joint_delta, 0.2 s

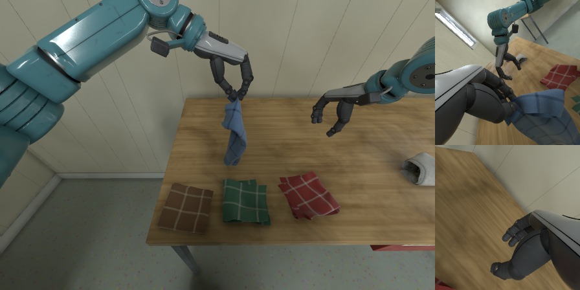R joints 109 67 -80 112 -104 72 -143, 563 -300 953, 0 0 -100, 99 17 0, 44, tips 15 17 124, 21 76 125, 4 77 125. L joints 111 17 -70 71 115 -69 -33, 566 -43 1045, 0 -23 -97, -3 97 -23, 0, tips 17 -45 122, 24 -58 125, 5 -58 125. Torso joints 172. Base. Head 0 45. Camera 211 0 1226, 71 0 -71, 0 -100 0

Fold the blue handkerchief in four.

R501500500500500501500501t500500500i500500500m500500500 L488520498507505499482500t503471484i495522489m500512494 B500500500
